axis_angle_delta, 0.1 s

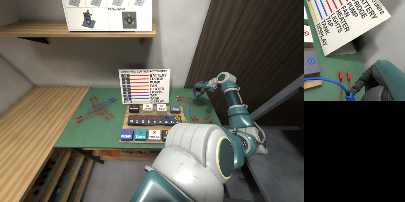R 142 -688 978, 0 -2 -100, 98 -21 0, 1, tips 15 35 124, 16 57 125, 7 45 62, -10 43 56, -22 42 51. Base. Head -54 49. Camera 95 -69 1520, 39 -52 -76, -80 -59 0

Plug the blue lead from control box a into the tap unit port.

position: 2.4 2.0 0.3; rotation: 0.95 -0.22 -0.21 9.5; gripper: 0.0; thumb: 0.2 1.4 -0.4; index: 0.2 -1.3 -0.5; middle: 0.0 0.0 0.0; ring: -0.1 0.0 0.0; little: 0.1 -0.1 0.1
base: 0.0 0.0 0.0
